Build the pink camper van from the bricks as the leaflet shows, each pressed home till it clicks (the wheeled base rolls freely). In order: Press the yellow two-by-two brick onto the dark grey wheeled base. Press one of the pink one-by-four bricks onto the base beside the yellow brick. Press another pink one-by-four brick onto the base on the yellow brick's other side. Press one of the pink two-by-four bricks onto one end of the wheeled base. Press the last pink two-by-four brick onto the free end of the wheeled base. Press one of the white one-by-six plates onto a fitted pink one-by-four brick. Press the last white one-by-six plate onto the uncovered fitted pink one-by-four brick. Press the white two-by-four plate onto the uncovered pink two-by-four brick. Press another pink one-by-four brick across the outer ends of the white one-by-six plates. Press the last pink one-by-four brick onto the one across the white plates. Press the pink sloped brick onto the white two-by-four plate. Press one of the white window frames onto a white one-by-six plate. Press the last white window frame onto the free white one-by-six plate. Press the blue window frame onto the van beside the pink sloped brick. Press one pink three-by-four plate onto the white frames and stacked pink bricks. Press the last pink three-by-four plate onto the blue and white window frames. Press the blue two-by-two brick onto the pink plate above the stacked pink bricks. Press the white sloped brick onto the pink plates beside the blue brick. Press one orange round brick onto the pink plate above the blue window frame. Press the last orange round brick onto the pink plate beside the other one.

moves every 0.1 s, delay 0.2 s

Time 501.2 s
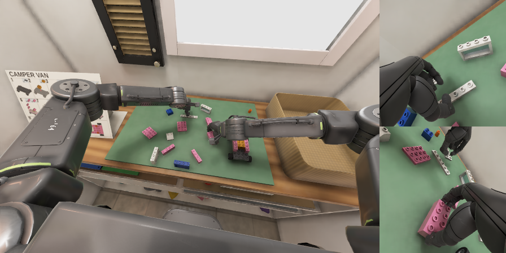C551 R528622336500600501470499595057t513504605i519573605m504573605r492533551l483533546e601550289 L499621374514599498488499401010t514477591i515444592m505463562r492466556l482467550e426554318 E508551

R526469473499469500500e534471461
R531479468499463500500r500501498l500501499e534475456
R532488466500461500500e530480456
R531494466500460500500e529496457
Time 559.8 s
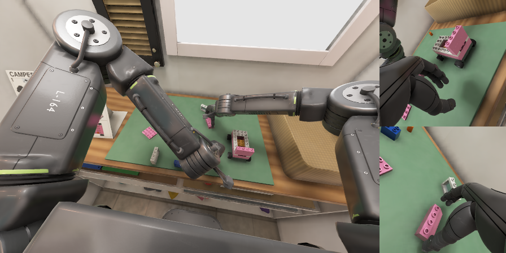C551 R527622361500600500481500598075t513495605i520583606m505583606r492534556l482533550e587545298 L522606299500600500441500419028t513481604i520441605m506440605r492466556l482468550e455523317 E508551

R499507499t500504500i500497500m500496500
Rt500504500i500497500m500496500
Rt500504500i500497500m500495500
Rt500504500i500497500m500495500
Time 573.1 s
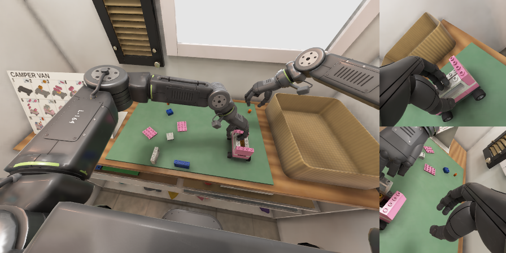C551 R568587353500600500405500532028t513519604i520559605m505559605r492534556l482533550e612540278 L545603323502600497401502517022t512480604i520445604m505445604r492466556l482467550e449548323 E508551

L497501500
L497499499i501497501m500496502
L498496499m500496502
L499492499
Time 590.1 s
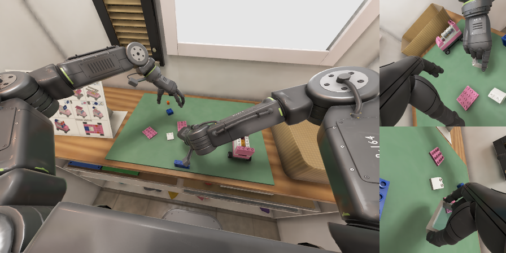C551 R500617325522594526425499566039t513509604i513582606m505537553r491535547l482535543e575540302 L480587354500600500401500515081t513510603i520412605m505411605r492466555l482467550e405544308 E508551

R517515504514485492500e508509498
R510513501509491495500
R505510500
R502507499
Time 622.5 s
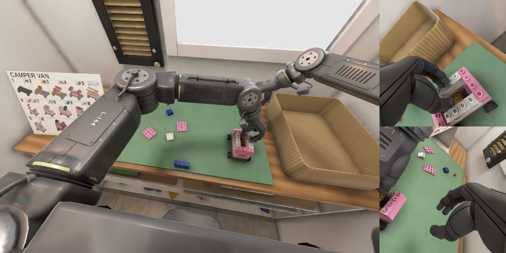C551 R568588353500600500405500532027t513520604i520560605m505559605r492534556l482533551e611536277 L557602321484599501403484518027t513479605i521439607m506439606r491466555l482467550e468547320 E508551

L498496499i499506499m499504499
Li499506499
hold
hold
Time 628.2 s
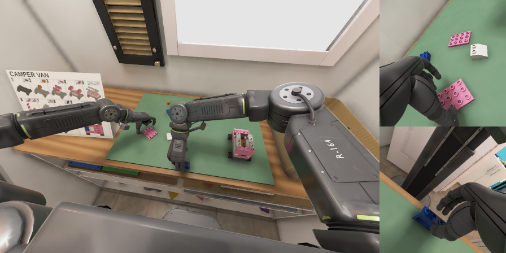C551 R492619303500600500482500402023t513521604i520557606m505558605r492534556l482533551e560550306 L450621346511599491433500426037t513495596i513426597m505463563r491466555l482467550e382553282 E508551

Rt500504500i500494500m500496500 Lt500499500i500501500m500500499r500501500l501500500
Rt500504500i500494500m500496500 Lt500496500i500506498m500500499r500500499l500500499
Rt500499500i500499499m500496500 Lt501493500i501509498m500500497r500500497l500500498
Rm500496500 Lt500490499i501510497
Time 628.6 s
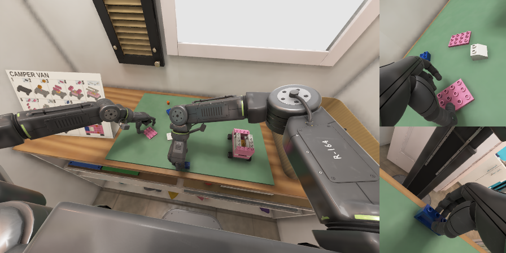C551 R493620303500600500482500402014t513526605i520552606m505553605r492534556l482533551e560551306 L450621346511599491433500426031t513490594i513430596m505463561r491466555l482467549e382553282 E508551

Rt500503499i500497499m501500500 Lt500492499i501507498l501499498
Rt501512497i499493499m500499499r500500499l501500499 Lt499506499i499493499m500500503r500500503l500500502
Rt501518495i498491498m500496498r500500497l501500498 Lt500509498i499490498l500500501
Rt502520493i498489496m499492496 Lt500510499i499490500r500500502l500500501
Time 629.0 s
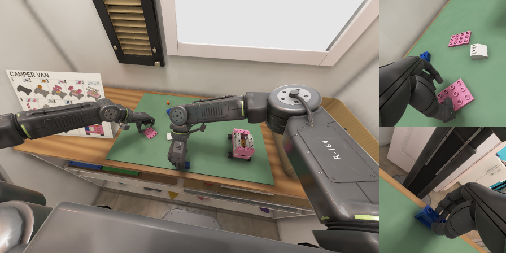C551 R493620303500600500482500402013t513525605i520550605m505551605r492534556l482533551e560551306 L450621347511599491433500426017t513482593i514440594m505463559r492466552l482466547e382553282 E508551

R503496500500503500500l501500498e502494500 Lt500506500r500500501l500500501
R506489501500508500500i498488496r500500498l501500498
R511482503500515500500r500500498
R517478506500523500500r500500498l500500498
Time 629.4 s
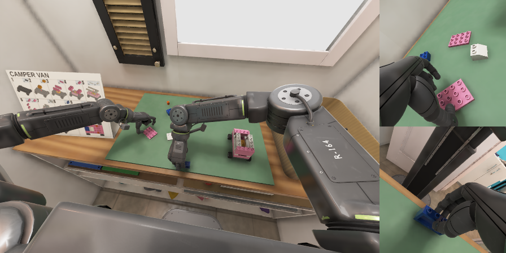C551 R493620303500600500480500402010t512527604i521550606m505551605r492534553l483533548e560551306 L450621346511599491433500426034t513492593i513429593m505463562r492466555l482467549e382553282 E508551

R523477509500530500500 Ll501500501
R527477511500536500500r500500498l500500498e549480486
R529478512500539501500e551480482
R530479512500541501500t503518494r500500498l500500498e550479478
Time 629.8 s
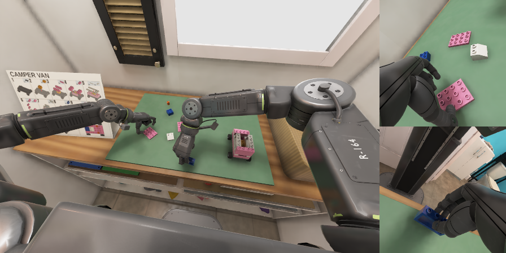C551 R499613306500600500454500411010t512527604i520550606m505551605r492533551l483533546e570546304 L450621346511599491433500426035t513493593i513429594m505463562r492466556l482467550e382553282 E508551

R530481512500541500500e548479475
R531482512500541500500e544480473
R530483512500541500500r499501499l500501499e540477471
R530483513500541500500e535476470
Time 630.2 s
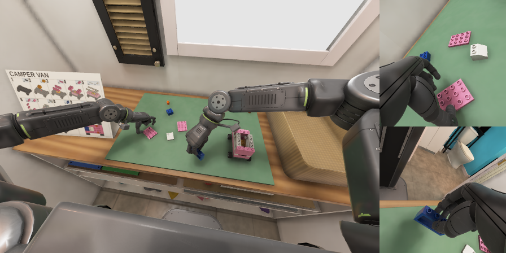C551 R509605310500600500418500443010t512527604i520549606m505551605r492533549l482533544e588538297 L449621346511599491433500426035t513493593i513429594m505463562r492466556l482467550e381553282 E508551

R530484512500541500500e530473469
R530485512500541500500e524470469
R530485512500541500500t504518493i498488495m500493497r500501499l500501500e521471469
R530486512500541500500e519476470
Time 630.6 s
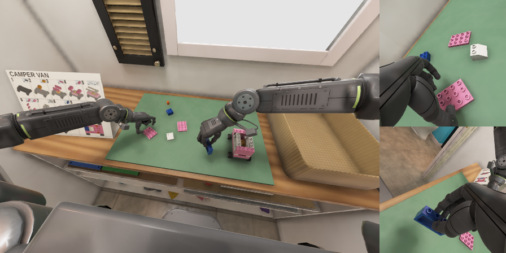C551 R519600315501600500401501489010t512527605i520549606m505551605r491534548l482534543e600530287 L449621346511599491433500426035t513493593i513429594m505463562r492466556l482467550e381553282 E508551

R530486513500541500500e517482472
R530487513500541500500e516487474
R530488512500541500500e517496476
R529488512501541500500e519507479
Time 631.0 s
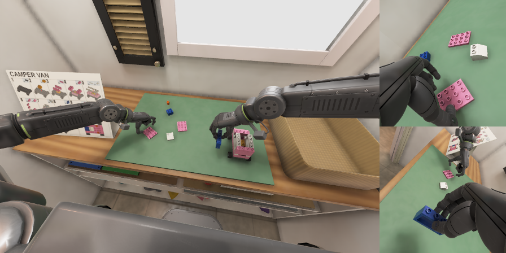C551 R529596320501600500407501537010t513527604i521549606m505551605r492535547l482535543e607521276 L449621347511599491433500426035t513493593i513429594m505463562r492466556l482467550e381553282 E508551

R529489513501541500500e522519482
R530489514501542500500e517520487
R531491514501542500500
R531491514501542500500
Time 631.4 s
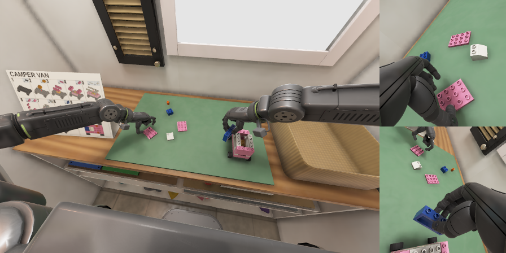C551 R539592324500600499434501576010t513527604i521549606m505551605r492535547l482535543e613523269 L449621347511599491433500426035t513493593i513429594m505463562r492466556l482467550e381553282 E508551

R530493513501542500500
R529495513500542500500
R527501512500539500500e494497508
R523510510500533499500e494499511
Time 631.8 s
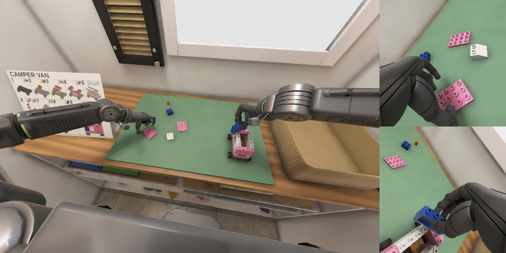C551 R550589329500600500478500598010t513527604i521549606m505551605r492535547l482535543e617526266 L449621347511599491433500426035t513493593i513429594m505463562r492466556l482467550e381553282 E508551

R517518506501523499500e492503513
R510524503500513499500
R504521500t505518494i496488495r500501500
R501513499
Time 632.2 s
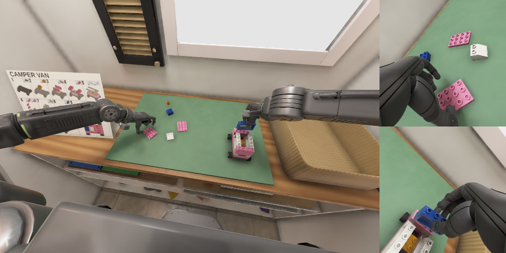C551 R557593332500600500514500599010t513527604i521549606m505551605r492535547l482535543e615526268 L449621347511599491433500426035t513493593i513429594m505463562r492466556l482467550e381553282 E508551

R500506499
hold
Rt502519494m500495499l500500499
hold
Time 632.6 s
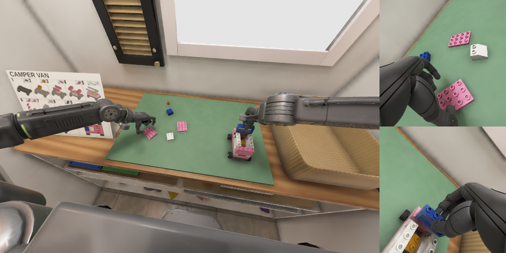C551 R557598333500600500517500599010t515526605i519549606m505549604r492536547l482535543e614528270 L449621347511599491433500426035t513493593i513429594m505463562r492466556l482467550e381553282 E508551

hold
R500501499498498500500
R499502499495497500500
R499502499492495500500
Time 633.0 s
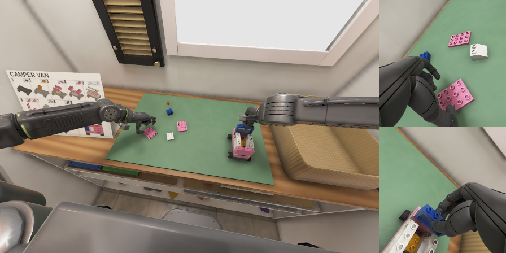C551 R557598333500600500517500599010t514527605i519550606m506550605r492536547l482535542e614528270 L449621347511599491433500426035t513493593i513429594m505463562r492466556l482467550e381553282 E508551

R498502499492495500500
R499502498494496501500
R499503498
R500503497
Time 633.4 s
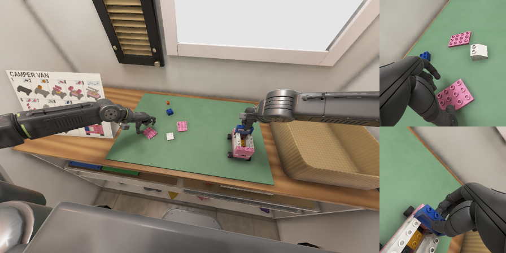C551 R557599332500600491511509599010t514527605i519550606m506550605r492536547l482535542e614528271 L449621347511599491433500426035t513493593i513429594m505463562r492466556l482467550e381553282 E508551

R500504497
R500503497501500500500t501518494i499487495m499494497
R500503497503501499500
R500503496504501500500
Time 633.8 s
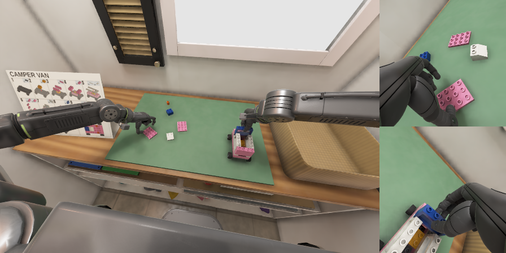C551 R557600332500599490510510599010t514527605i519550606m506550605r492536547l482535542e614528272 L449621347511599491433500426035t513493593i513429594m505463562r492466556l482467550e381553282 E508551

R501503496505501501500
R501504496506500503500
R502504496506500504500
R503506496505500505500
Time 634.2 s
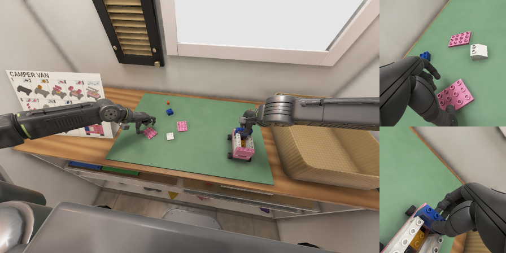C551 R557601331499600494511506599010t513526605i521549606m505550605r492536547l482535542e614530271 L449621347511599491433500426035t513493593i513429594m505463562r492466556l482467550e381553282 E508551

R503507497503500505500
R503509498m500496498
R503510499
R502511500e501511502
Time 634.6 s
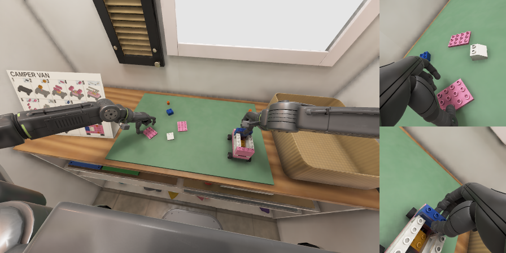C551 R557602331494600500511500599010t514526605i521549606m505549604r492536547l482535542e618532268 L450621347511599491433500426035t513493593i513429594m505463562r492466556l482467550e382553283 E508551

R502510500e501512502
R501504500t500514495i497487495m500495498
hold
hold
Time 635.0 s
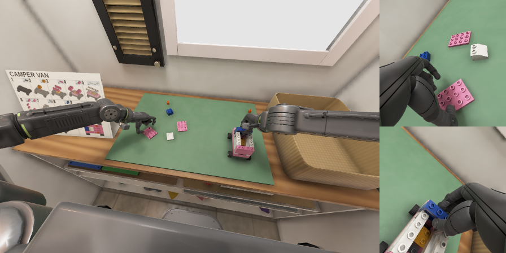C551 R557605331493600500511501599003t514531604i520547605m505547603r492536547l482535542e618535268 L449621347511599491433500426035t513493593i513429594m505463562r492466556l482467550e381553282 E508551

R501502499t499514495i497490496m500498500
hold
hold
hold
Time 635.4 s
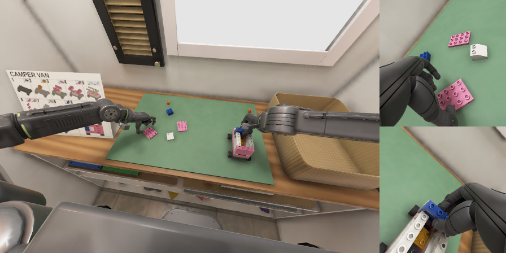C551 R557605331493600500511501599002t513530604i519545605m505545603r492536547l482535542e618536268 L449621347511599491433500426035t513493593i513429594m505463562r492466556l482467550e381553282 E508551

Rt500507498i500495498m500499499
R502500499t501500500i501500500m500499500
Rt500499500i500501500m500501500
R501499499t500498500i499502500m500502500
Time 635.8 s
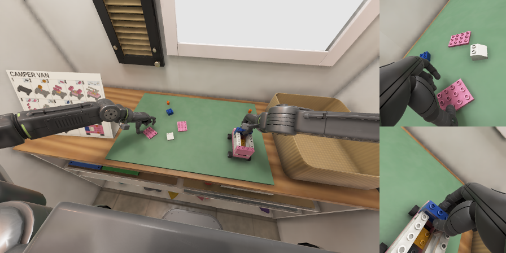C551 R557605331493600500511501599003t513530604i519546605m505545603r492536547l482535542e618536268 L449621347511599491433500426035t513493593i513429594m505463562r492466556l482467550e381553282 E508551

Rt500498500i500502500m500503500
Rt500497500i500503500m500503500
R500498499t500492500i500510500m500510501r500500501l500500501
R500498499501501500500t500492500i500512501m500511502r500498505l501499504
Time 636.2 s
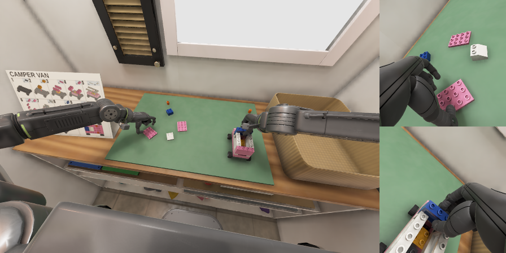C551 R557605331493600500511501599008t513527604i519548605m506548603r492536547l482535542e618536268 L449621347511599491433500426035t513493593i513429594m505463562r492466556l482467550e381553282 E508551

R500497498503502499500t500493500i501510501m500510502r500499504l500499503
R499496497506503497500l501499505
R499495497508503495500r500500502
R498494497509503495500l500499503
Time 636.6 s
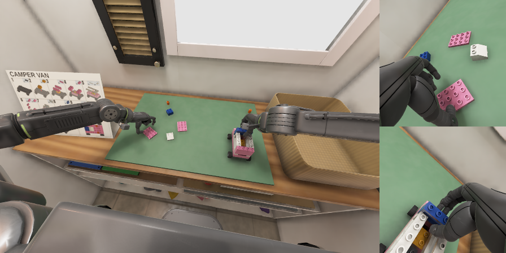C551 R557604331494600502512499599027t513519604i519560606m506559605r492535551l482534546e618536268 L449621347511599491433500426035t513493593i513429594m505463562r492466556l482467550e381553282 E508551

R498494497509504495500r500500502
R499494498508504495500r500500502l500500501
R499496498l501500501
R500497499503501498500
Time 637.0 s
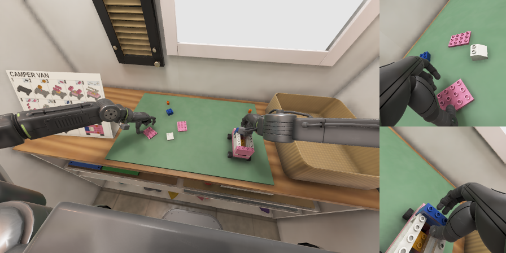C551 R557602330500599512516488598029t513518604i520560606m506560605r492535553l482533549e618536269 L449621347511599491433500426035t513493593i513429594m505463562r492466556l482467550e381553282 E508551

R500499499r500499501
hold
hold
R500500498502501500500t500502500i500496500m500497500
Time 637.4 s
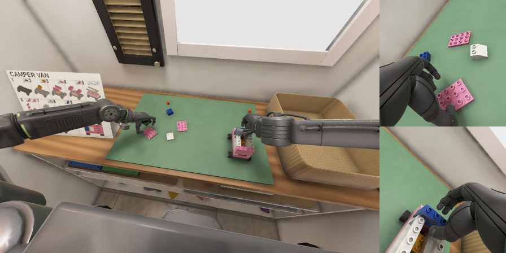C551 R557601330503599515517484597029t513518604i520560606m506560605r492534555l482533550e617537270 L449621347511599491433500426035t513493593i513429594m505463562r492466556l482467550e381553282 E508551

R500500497504501500500i500498500m500499500
Rt500508499i500495499m500496499r500500499l500500499
R501500497502501500500t499504500i500496500m500496500r500500501l500500501
Rt500503500r500500501
Rt500502500i500498500m500498500r500500501l500501500
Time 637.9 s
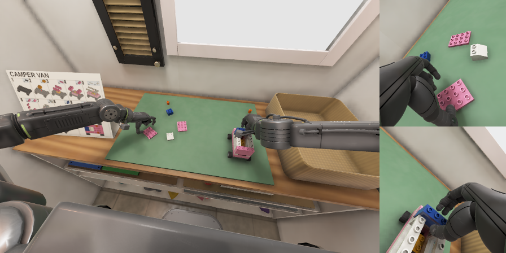C551 R557602330503598518518481597024t513521604i520557605m506558605r492534555l482533550e617537270 L449621347511599491433500426035t513493593i513429594m505463562r492466556l482467550e381553282 E508551

Rt501510497i499494498m500495498r500500498l500500498
Rt500503500i500497500m500497500r500500499l500500499
Rt500499501m500496501
Rt500501500i500499500m499500500
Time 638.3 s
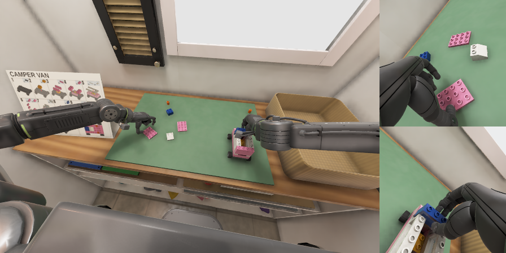C551 R557602330503598519519481596015t513526604i520553605m506554605r492534555l482533550e617538270 L449621347511599491433500426035t513493593i513429594m505463562r492466556l482467550e381553282 E508551

Rt501510497i499496498m499497498r500501499l500500499
Rt502517494i499493497m499495497r500500497l501500498
hold
R500499500t501515495i499492497m500493497r500500498l501500498
